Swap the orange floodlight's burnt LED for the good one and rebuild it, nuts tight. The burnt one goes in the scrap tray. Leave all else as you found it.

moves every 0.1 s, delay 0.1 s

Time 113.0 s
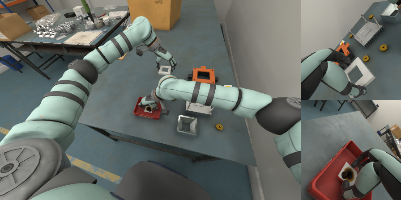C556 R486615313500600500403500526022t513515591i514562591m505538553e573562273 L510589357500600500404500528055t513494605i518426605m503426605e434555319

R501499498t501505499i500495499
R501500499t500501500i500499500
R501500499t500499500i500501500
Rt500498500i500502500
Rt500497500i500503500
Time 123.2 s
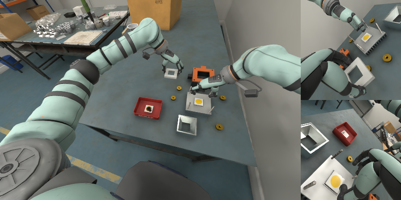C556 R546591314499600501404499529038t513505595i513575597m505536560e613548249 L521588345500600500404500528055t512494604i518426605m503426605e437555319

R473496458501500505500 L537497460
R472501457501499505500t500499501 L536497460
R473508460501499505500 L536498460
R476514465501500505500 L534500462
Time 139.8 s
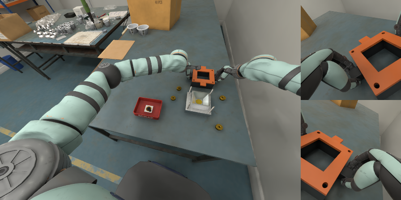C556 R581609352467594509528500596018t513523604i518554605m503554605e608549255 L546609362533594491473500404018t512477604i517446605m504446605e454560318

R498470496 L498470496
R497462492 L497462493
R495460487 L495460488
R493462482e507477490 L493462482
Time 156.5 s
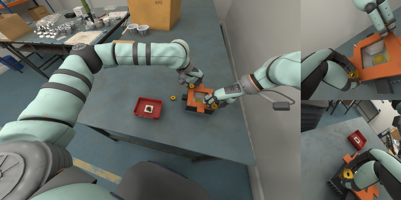C556 R557595301501600499405502530020t513524604i518557605m503557605e619539240 L539595330499600500401499487020t513476604i517444605m503443605e444543321

R499498500501548501500t502517495i499488497 L499499500500549499500i500511497
R499499499500545501500 L499498499500547500500t500481494i500512497
R499499500500546500500t502518494i499487496m501494498 L500498499500547500500
R499498500501548500500t503518494 L500498499500548500500
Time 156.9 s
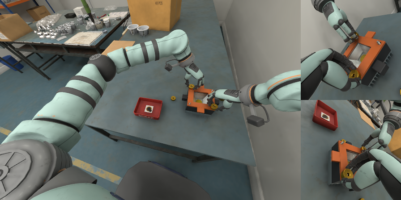C555 R556595301500600499457501590019t512525604i518556605m503557605e620528235 L540595330500600499424500566019t514476604i518446605m503444605e457553319

R500498501501538500500t502509497i499493498m500497499 L500498498501537500500t500490497i499506498m500504499
R500498501501518500500t501500500i500501500m499500500 L500498498501518500500t500499500i500499500m500499500e523503494
R499497500500494499500t500499500m499501500e501498499 L500497498501494501500t500500499i500498500
R499496499499471499500t500499500i500502500m500503500 L499496498501470501500t500501500i500498500m500497500
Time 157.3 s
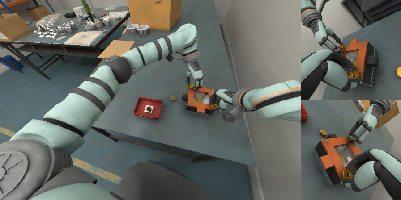C556 R556594301500600500484500599022t512522604i518557605m502557605e618527238 L540594330500600499445501584022t514479605i518445605m503444605e465553317

R500495499500458500500t500499500i500502500m500503500 L499495498501458501500i500497500m500497500
R500495499500455501500t499498500i500503500m500503500 L499496498500455500500t500501500i500497500m500496500
R500497500501455501500t500493500i500506500m500505500e503520502 L499497499500455499500t500506500i500494500m500494500
R500498501501453501500m501504500e503536508 L499498500500453499500i500494500
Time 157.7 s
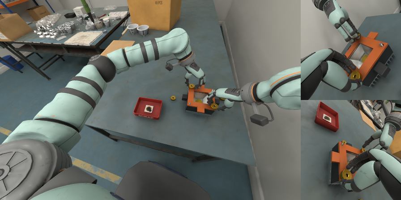C556 R556593301501600500427501568028t512520604i518561605m502561605e621530234 L540593330499600501405499531028t514481604i518441605m503439605e448552320

R500499500500448500500i500503500 L500499500500449500500t499505500
R500498499500448501500 L500498499500449500500
R499498499500454501500m500501500 L500498498500455499500
R498499499500462500500t500505500i500496500m500496500 L500498499500462499500t500494500i499504500m500504500
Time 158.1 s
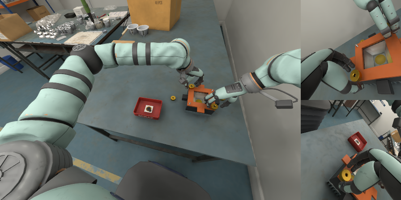C556 R557593302500600500400500499036t513515604i518564605m503564605e618542243 L540594330499600500409499459037t513485604i518436605m503436605e445542321

R499502499500472500500t500511500i500490500m500490500 L500501500500471499500t500488500i499510500m500510500
R499503499500481500500t500511500i500488500m500489500 L500502500500481499500i500512500m500511500
R499501499500491499500t500503500i500498500m500499500 L500501499500491500500t500496499i500502500m500501500
Rt501508497i499497498m500501499 Lt501492497i500504498m501500499
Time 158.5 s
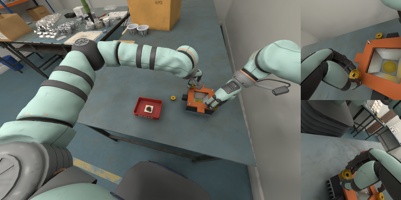C556 R556594302500600500405500469022t513521605i518556606m503556605e613544249 L540595330500600500426500433022t512478605i518443606m503443605e448540320

Rt501517495i499493497m500499498 Lt502484495i499508497m501502498
R499499499500509500500t502519494i499490497m500496498 L499499499500509500500t502483494i499511496m501505498
R499499499500531500500t501519494i500489497m500495499e513494482 L499499499500531500500t502483495i499512497m500507498
R498499499500549500500t501517495 L498498499500549500500
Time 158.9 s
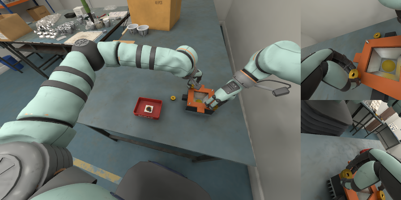C556 R556595301500600500401500490020t513524604i518556605m503556604e616542245 L540595330499600500413499450020t513475604i517444605m503443604e446541320

R499499499500555500500t501512497i500492498m500497500 L498498499500554500500
R499499499501555500500t502515496i499491498m501496499 L499499499500554500500
R499499500501551500500t503517495i499490497 L499499499500552499500
R499499500500547500500t503518494i499489497m501495498 L500499499500549499500
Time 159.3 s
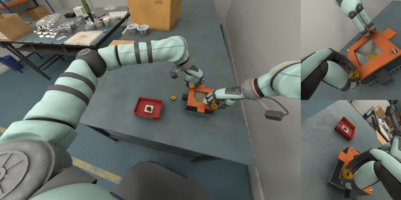C556 R557595301501600500425501566020t512524604i519556605m504556605e622533234 L539595330499600500404499528019t513475604i517444605m503443605e448550321

R499499499500547500500m500495498 L500499499500548500500
R499499500500549500500 L500498498500549500500
R499498501501543501500t503511497i499493498m500496499 L500498498500543500500t501488497i500507498m500503499
R500498501502524500500t501503500i500498500m500499500 L500499497501524500500t500497499i500501500m500501500
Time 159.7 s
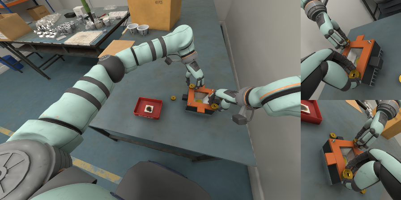C556 R556595301500600499477501597019t511524604i519556605m503556604e620530235 L539595330500600499440501580019t514476604i517445605m503444604e460553318

Rt500499500i500501500m500501500 Lt499500500i500499500m500499500
Rt500499500i500502500m500502500 L499498497501501501500t499500499i500498500m500497500
Rt500499500i500503500m500503500 Lt499500500i500497500m500496500
Rt501499500i500503500m500503500 Lt500500499i500496500m500496500
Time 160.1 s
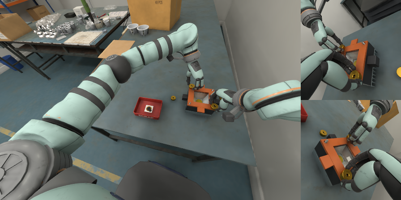C556 R556594302500600500490500600024t511521604i519558605m503558605e619530238 L540594330500600500451501587025t514480604i518443605m503442604e467552317

Rt501494500i500506500m500506500 L499499499t499505500i500494500m500494500
Rt501493500i499505500 Lt499506500
Rt501494500 Lt499506500i500496500
Rt501497500 L499498499500499500500t499503500
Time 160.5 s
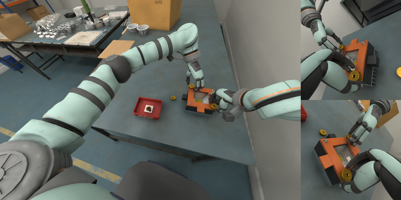C556 R556594302500600500490500600036t512515604i518563605m503563605e619530238 L539595330500600500451500587036t513485604i518437605m503436604e467552317

R499497499500485500500 L499497499500485500500m501499501
R499497498499465500500 L499496500500465500500t500499500
R499496497499455500500 L499496500500455500500t500499500
R499497499500453500500 L499498500500453500500
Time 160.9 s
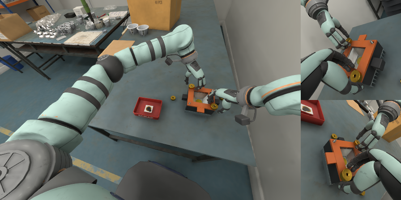C556 R556594301501600499449501586037t513514604i518563605m503564605e621530234 L540594330499600500418499558037t513486604i518436605m504435605e455553320

R500498500501453501500e502519503 L499499501500453499500
R500499500500451501500 L500499501500451499500
R500499499500447501500 L500499499500448500500e488479501
R499498499500449501500 L500498498500451499500
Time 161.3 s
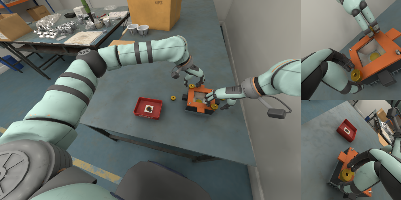C556 R557594301501600499404501527037t513514604i518563605m503564605e620539238 L540594331499600500401499485037t513485604i518436605m504435605e444545321

R499498499501456501500t500502500 L500498499500457499500t500499500m500501500
R499500499501466500500t500507500i500494500m500494500 L500500500500466499500t500493500i500506500m500507500
R499503499500475499500t500512500i500489500m500489500 L500501500500474499500t500488500i500511500m500512500
R499503499500485499500t500511500i500489500m500489500 L499501499500484500500i500511500m500511500
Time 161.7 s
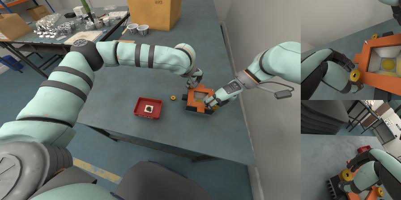C556 R557595301500600500404500473027t513520604i518559605m503559605e614544248 L540595331500600500423500437027t513480604i518441605m504441606e448540320

Rt500504499i499499500m501500500 Lt500497499i500501500m500501499
Rt501509497i499496498m500501499 Lt501491497i500503498m500500498
Rt501517494i499492497m500498498 L500500499500501500500t502484495i500508497m500502498
R499499499500518500500t501519494i500489496m500496498 L500500499500517500500t502482494i499510497m500504498
